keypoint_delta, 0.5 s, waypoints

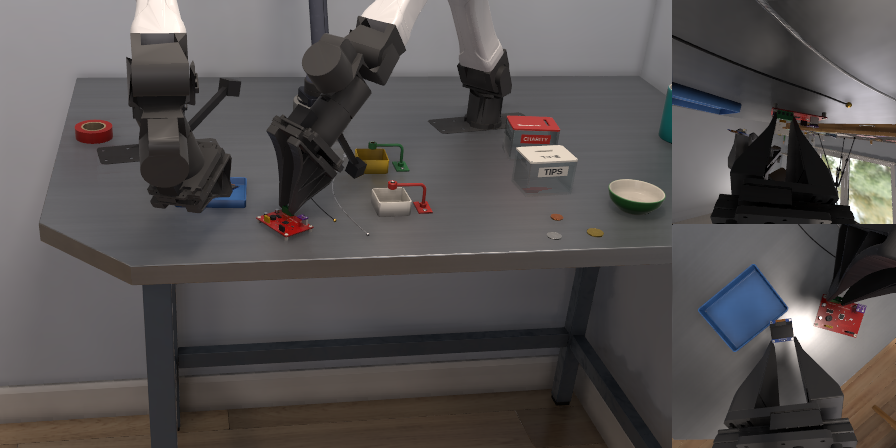R -136 562 1166, 27 90 34, 91 -12 -39, 26. L -35 589 1180, -56 68 -48, 65 0 -76, 19. Camera 611, 2 46 89, 100 -5 0

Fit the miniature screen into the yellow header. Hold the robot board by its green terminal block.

R503509471547484510525486492 L500500500493500508506500493
